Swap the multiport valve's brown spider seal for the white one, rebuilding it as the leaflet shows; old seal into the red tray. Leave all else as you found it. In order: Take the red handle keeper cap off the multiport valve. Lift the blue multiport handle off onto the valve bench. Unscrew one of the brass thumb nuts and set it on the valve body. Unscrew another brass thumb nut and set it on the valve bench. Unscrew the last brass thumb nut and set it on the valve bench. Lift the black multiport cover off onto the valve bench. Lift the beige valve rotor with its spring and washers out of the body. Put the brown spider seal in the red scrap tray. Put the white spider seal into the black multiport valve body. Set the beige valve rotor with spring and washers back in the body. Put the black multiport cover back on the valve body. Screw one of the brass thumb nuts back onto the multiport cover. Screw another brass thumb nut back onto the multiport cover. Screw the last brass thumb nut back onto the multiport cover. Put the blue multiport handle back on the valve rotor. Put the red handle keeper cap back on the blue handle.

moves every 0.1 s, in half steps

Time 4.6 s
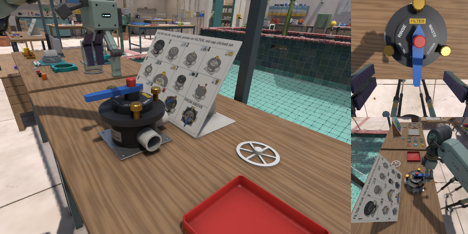C526 R458533375500600500562500422120e376506392

R500500500500500500460
R507496503500500500460
R522488508500500500460
R534484512500500500460
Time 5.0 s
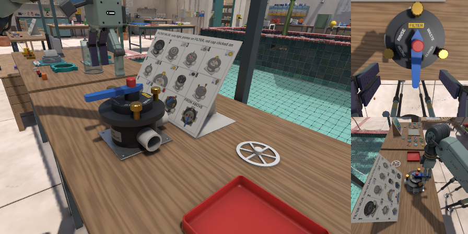C526 R461531376500600500562500422104e378505392

R541482516500500500460
R543484517500500500460
R541488516500500500460
R530500511500500500460
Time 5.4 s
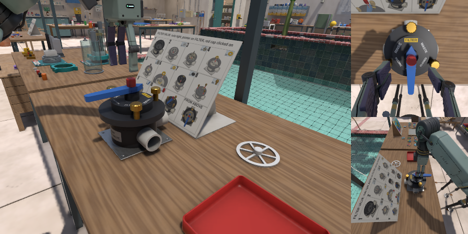C526 R470528379500600499562500422068e388503392

R519510508501500498465
R512510504501500498500
hold
hold
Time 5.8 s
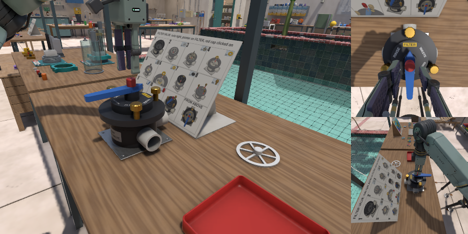C526 R472530380500600500562500422037e390504392

hold
R500502500
R500512500
R500522497e493504502
R500528497e493506502
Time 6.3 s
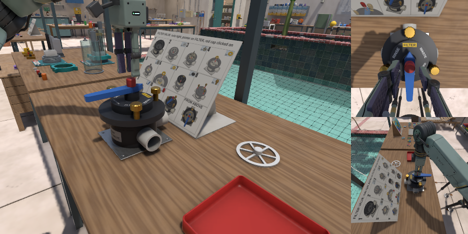C526 R472531380500600500562500422037e389505393

R500528500e495510506
R500526500500502500500e497512507
R500518500500502500476e496508505
R500510500
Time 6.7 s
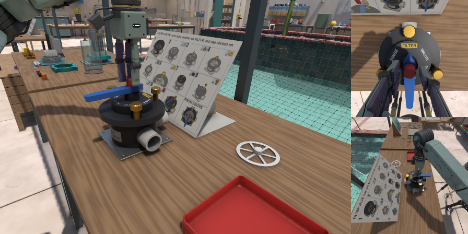C526 R472537380500600500561500421037e388507394

hold
R500500500500498500500
hold
hold
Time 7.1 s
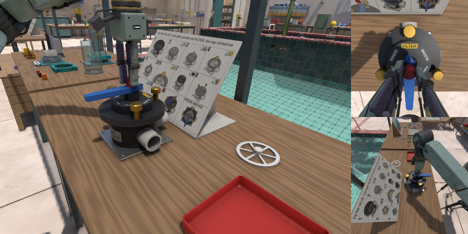C526 R472538380500600500562500422022e388507394

hold
hold
R500496500
R500490500
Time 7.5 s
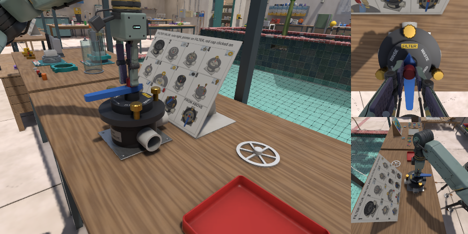C526 R472538380500600500562500422021e388507394

R500484500
R500484500
R500486500
R500486500
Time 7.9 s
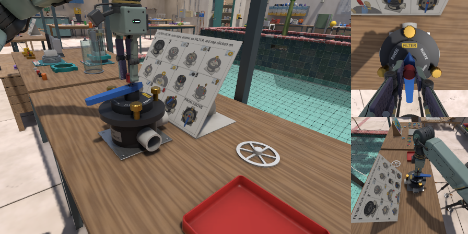C526 R472535380500600500562500422021e389505393

R500486500
R500486500
R500490500
hold
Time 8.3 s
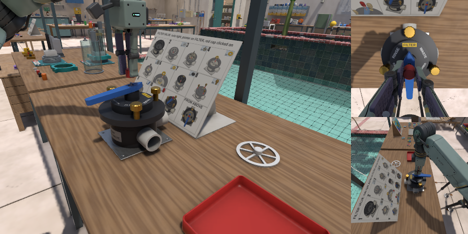C526 R472532380500600500562500422021e389504393

hold
hold
R494496513
R489494530500498500500
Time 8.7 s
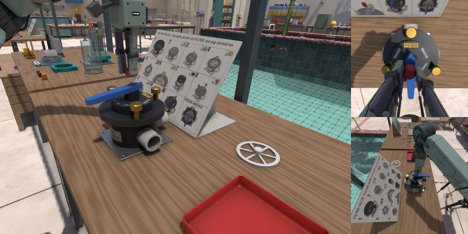C526 R471531382500600500562500422021e389504393

R483504546500496500500
R479520558500494500500
R475536565500494500500e467524509
R472548573500494500500
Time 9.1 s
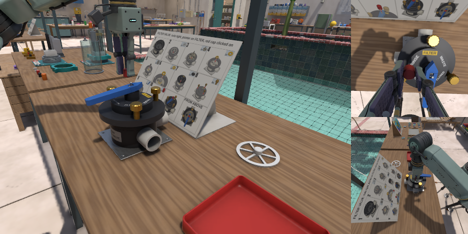C526 R466537395500600500565500424021e384509395

R471558574502492501500
R472564573502492501500
R475570565500494500500
R476574561501494498500
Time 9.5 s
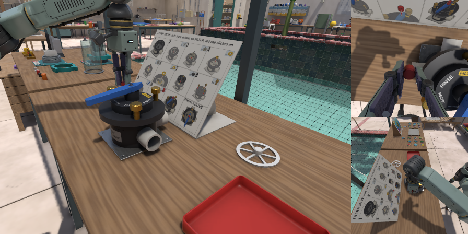C526 R461551410500600499569499428021e377518398

R481576552501492498500
R484576541500492500500
R489572530502494501500e481530505
R491566521502496501500
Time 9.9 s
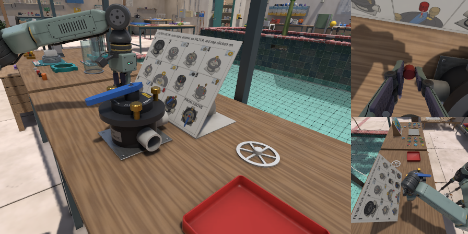C526 R457567418500600500573500432021e372526400

R494554511501496498500
R499544504
R500534500500498500500
R500524500
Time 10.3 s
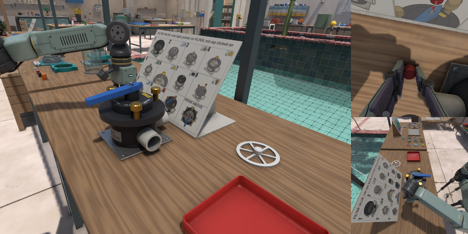C526 R457576419500600500574500433021e370531400

R500512500
R500504500500500500516
hold
hold
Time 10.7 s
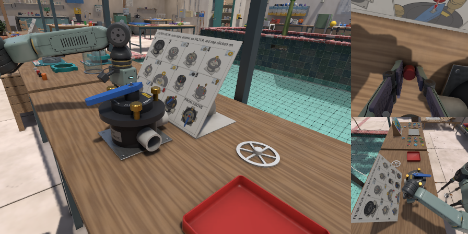C526 R457578419500600500574500433029e370532401

hold
hold
hold
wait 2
R500478500
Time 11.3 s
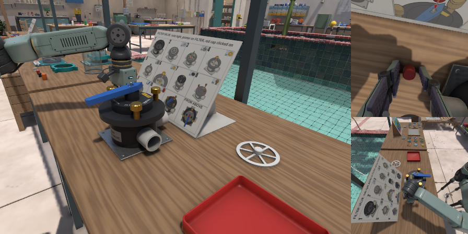C526 R457577419500600500574500433038e370532401

R500456500500500500503
R501436496501502498500
R502424488501504498500
R503414474504506498500
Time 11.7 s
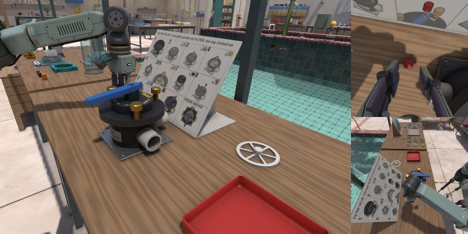C526 R457567419501600500574500432041e371526399

R507414459504508498500
R510418446503508497500
R510422436504508495500
R510430428504506495500
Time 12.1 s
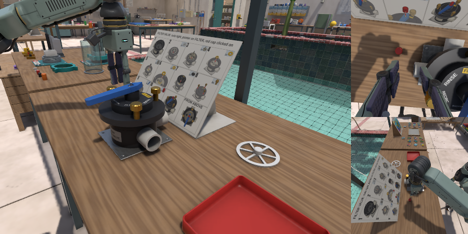C526 R459546407504600504569500428041e372517396

R509438422503506497500e507458482
R513444418503508497500e511460483
R513454418503506497500e513466484
R512468419503506497500e513470487
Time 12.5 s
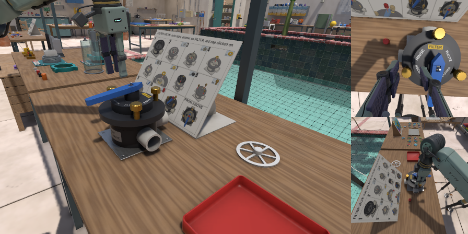C526 R461534389507600507566501425040e374508393

R512480425500506497500e512476489
R511498439500504497500
R508512449500504497500
R505520468
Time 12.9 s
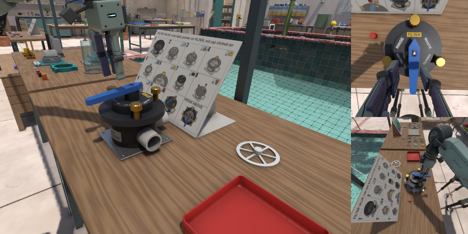C526 R463533375509599508563500422041e376505391

R501524486500502500500
R501516496500502500500
hold
hold
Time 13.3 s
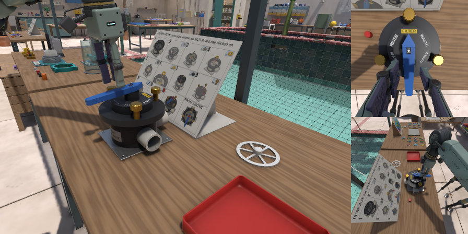C526 R464536373509599508562500421041e376506392

R500516503501500498500
R500532503503500497500
R499532502503500497500
R498526499500502497480
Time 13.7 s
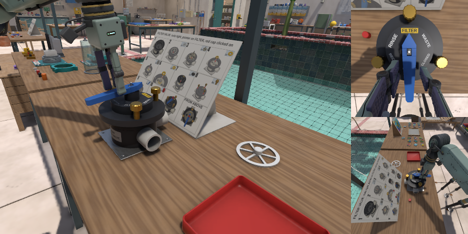C526 R464541373511599509562500422041e375508393

R500516500500500500500
R502504501500498500500
hold
hold
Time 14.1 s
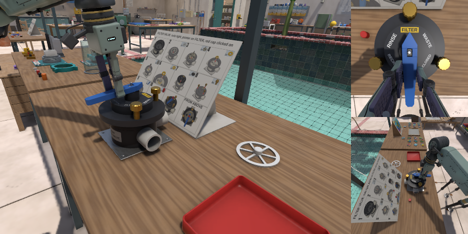C526 R464543373511599509562500422025e374509393

hold
R500494500495500506495
R502488501490500512500
R503484503489500514500
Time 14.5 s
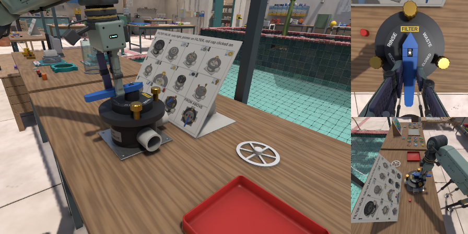C526 R464542373507600505562500422024e377508393

R503480503490500512500
R502476501494500508500
R500472500499500504500e508482491
R493466505e499480489
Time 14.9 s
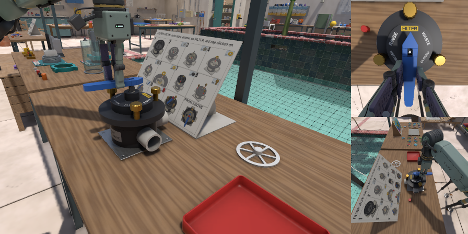C526 R464537374501600500562499422024e381506392

R484462513
R466470526500498500500
R447486540
R432508548500496500500
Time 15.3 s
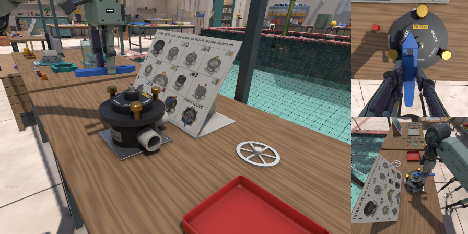C526 R457530379500600500563500422024e375506392

R425526555500496500500e426540499
R427546554499496502500e426548499
R434564549499496502500e425538488
R448578538502496501500e430524479
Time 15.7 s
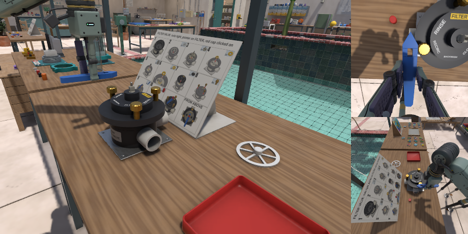C526 R442540391500600499565499424024e359515391

R456586532502496501500e439534484
R468590523500496500500e452544492
R478592518500496500500e459522484
R486582511e467510484
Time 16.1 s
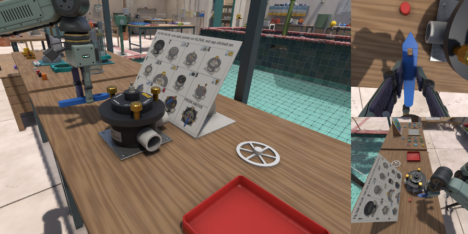C526 R434560396500600500568500426024e348522387

R491574505500498500500e479520494
R496562502500496500500
R499550502
R500536500
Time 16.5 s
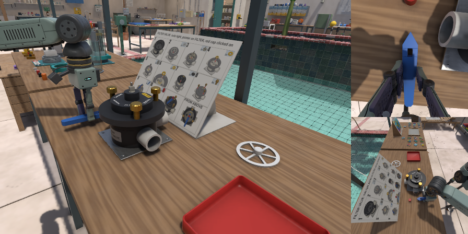C526 R433574397500600500569500428024e345526387

R500526500
R500512500
R500504500500500500516
hold
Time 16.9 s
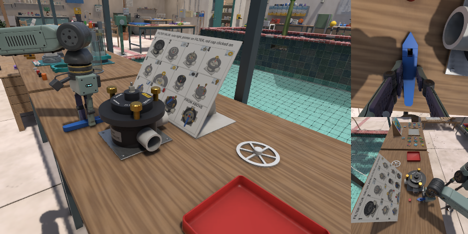C526 R433577397500600500569500428024e344528387

hold
hold
hold
hold
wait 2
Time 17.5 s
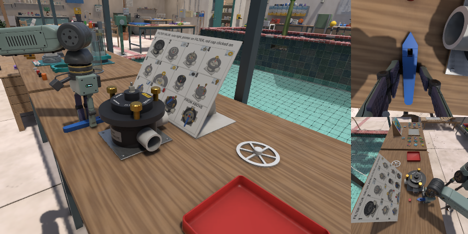C526 R433578397500600500569500428040e344528387

R500480500500502500500
R501458496500504500500
R505444481500512500500
R512438463500520500497
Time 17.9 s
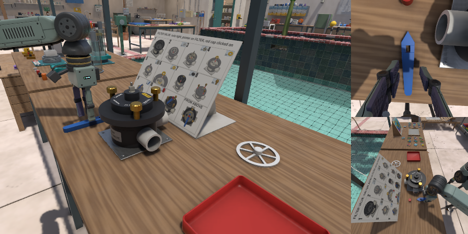C526 R433570395500600500566500425040e345525387

R524434445500526500500
R534436432500530500500e538460507
R541440430500532500500e548458511
R548442431497532500500e560460515
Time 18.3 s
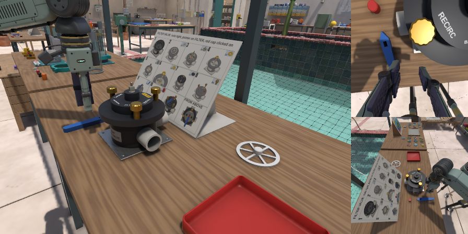C526 R440556382500600501548501412037e353517389

R557446436497530500500e571462517
R565448442500530500500e581462514
R574450447500532500500e595468516
R582456453498532499500e612492527
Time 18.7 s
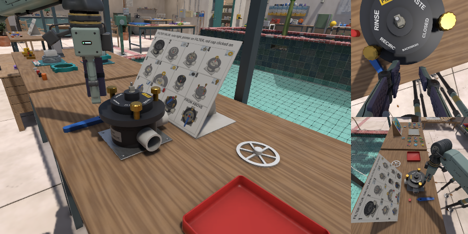C526 R454544368500600501525501403037e372508392

R582466466498528499500e610500523
R580476478498526499500e596492509
R574488482500524500500
R563504489500520500500
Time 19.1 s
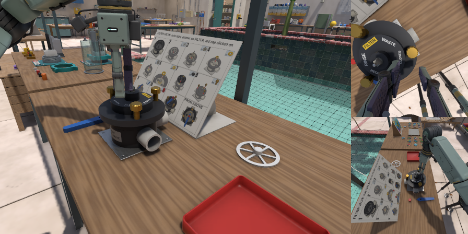C526 R472538362499600500505500400037e393507395

R542524496501518498500
R523538500500516497500
R510538500500510497500
R502532501500504500483
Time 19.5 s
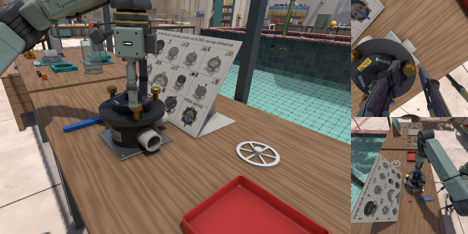C526 R478545362500600500494500400037e399511397

R500518500
R500506500500498500500
hold
hold
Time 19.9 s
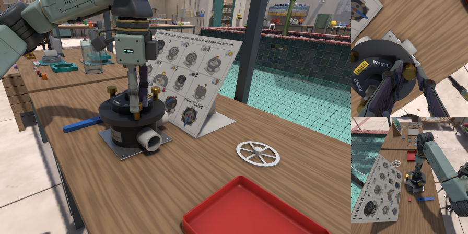C526 R478547362500600500494500400026e399512397

hold
R500498500500500500492
hold
hold
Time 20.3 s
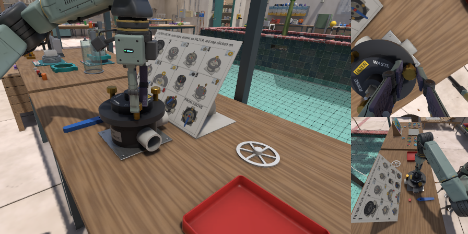C526 R478547362500600500494500400025e399512397

R500498500500500500504
hold
hold
hold
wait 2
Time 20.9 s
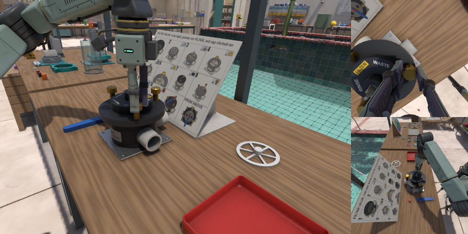C526 R478547362500600500494500400025e399512397

R498496499500454500500
R498496499500406500500e486478489
R498496499500388500500e492488494
R498496499500388500500e495492496
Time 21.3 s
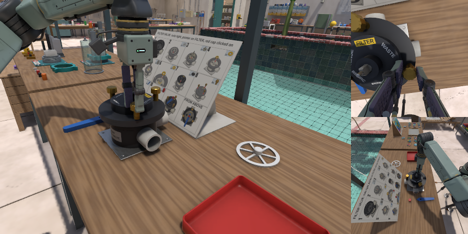C526 R478547362500600500548500412025e398509396

R498496499500390500500e497494497
R500496497500390500500e502502501
R500496497500388500500e498494496
R500496497500388500500e497490495
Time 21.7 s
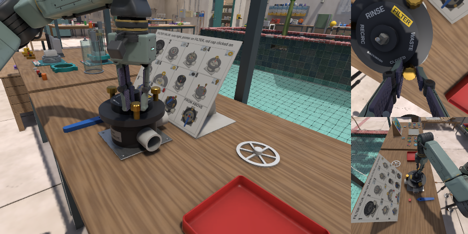C526 R478547362500600500599500487025e397508395

R501496498500390500500e501498498
R501496498500390500500e503504503
R503496497500390500500e503500500
R503496497500390500500e501496498
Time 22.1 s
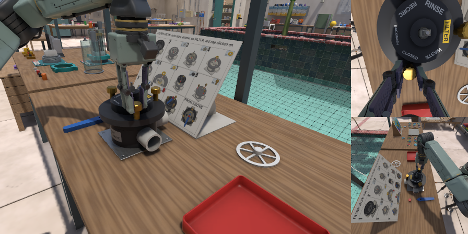C526 R478547362500600500582500557025e397508395

R503496497498390499500e502502501
R504496498498390499500e503504503
R504496498500390500500e502500501
R504496498501390498500e500498500
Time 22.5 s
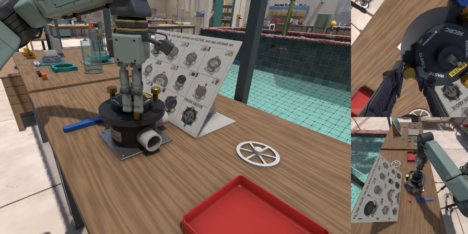C526 R477547362499600500504500600025e397508395

R503496500501390498500e502504501
R503496500501388498500e502504501
R504496501501390498500e500500500
R504496501501388498500e500496497
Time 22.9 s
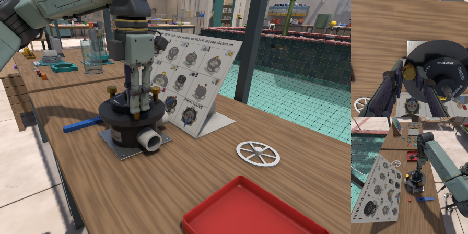C526 R478547362500600500428500569025e397509395

R504496501501388498500e502502501
R503496503501390498500e498492496
R503496503503388500500e497488495
R502496501503388500500e501496498
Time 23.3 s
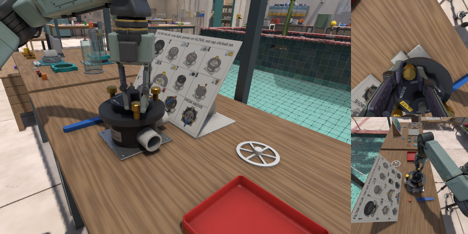C526 R478547362500600500400500493025e397508395

R502496501500388500500e497492495
R502496501500396500500e497492495
R500496503500436500500
R500496503500478500500
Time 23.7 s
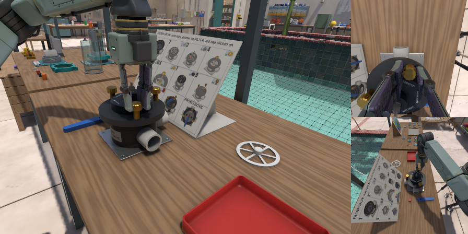C526 R478547362500600500422500438025e396507394

hold
hold
R500500500500500500500
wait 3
R499498502500548500511
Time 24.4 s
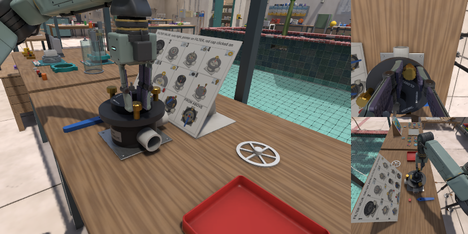C526 R478547362500600500422500437025e396506394

R499498502500594500500
R502498501500610500500e533558526
R503500500500608500500e523538516
R500500500500612500500e514522509
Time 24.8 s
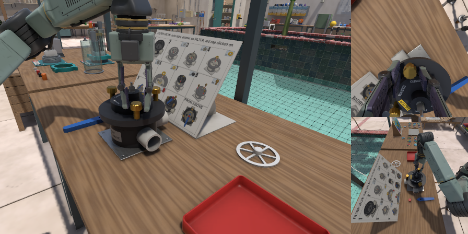C526 R478546362500600499400500508037e401516398

R498500499501610498500e503506503
R500500500501610498500e498498499
R500500500500608500500e498496499
R500500500500610500500e500500500
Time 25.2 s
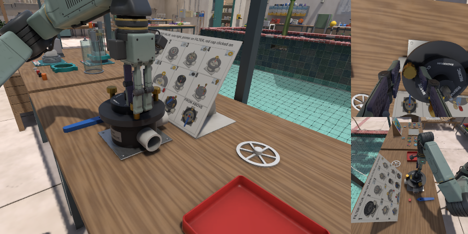C526 R478546362500600500439500579037e401517399

R500500500500610500500e500500500
R500500500500612500500e502504501
R500500500500612500500e500500500
R500500500500612500500e497494497
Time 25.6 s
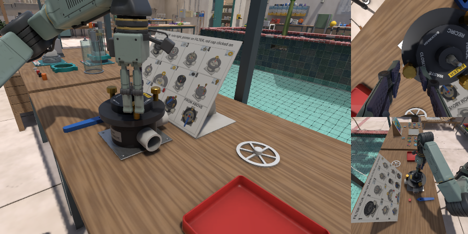C526 R478546362500600500518500598037e402517399

R500500500500608500500e502502501
R500500500500610500500e503506503
R500500500500612500500e497498500
R500500500500612500500e494492498
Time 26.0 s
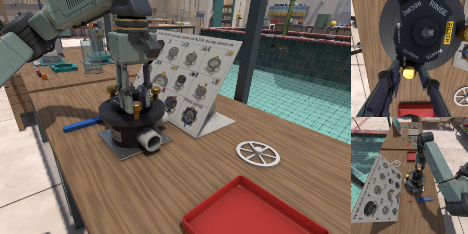C526 R478546362500600500579500562037e402517399

R500500500500612500500e502504501
R500500500500610500500e502504501
R500500500500610500500e498498499
R500498500500612500500e498496499
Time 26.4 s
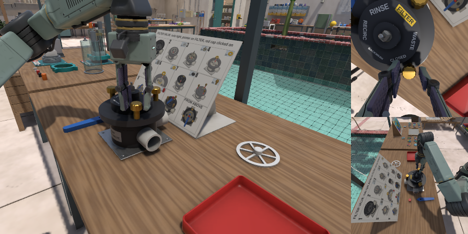C526 R478546362500600500599500483037e402517399

R500500500500612500500e500500500
R500500500500612500500e499502502
R500500500500610500500e502502501
R500500500500612500500e502502501
